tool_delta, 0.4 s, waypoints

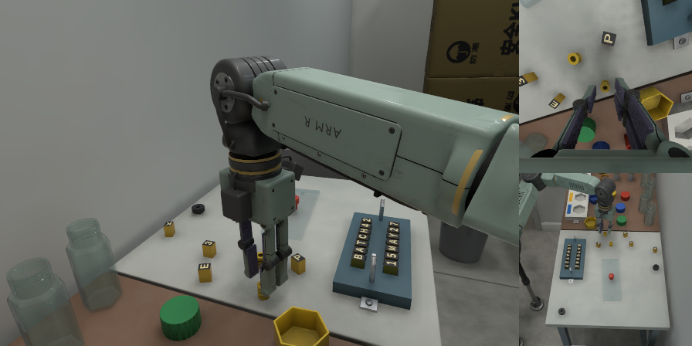R -11 286 369, 1 100 0, 74 0 -68, 31. Base. Camera 332, -2 36 93, 100 5 0

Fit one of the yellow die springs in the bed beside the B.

R500500514500500501500 B500500500
